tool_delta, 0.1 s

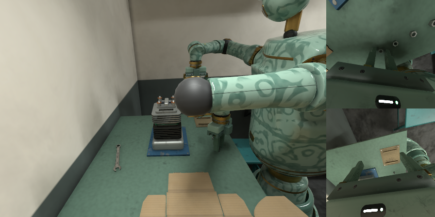R 171 277 959, 0 100 0, 100 0 -4, 104. L 208 435 603, 0 100 -1, 72 0 69, 25. Base. Camera 458, -2 38 92, 100 6 0

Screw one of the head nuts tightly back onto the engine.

L500501506500500500500 B500500500
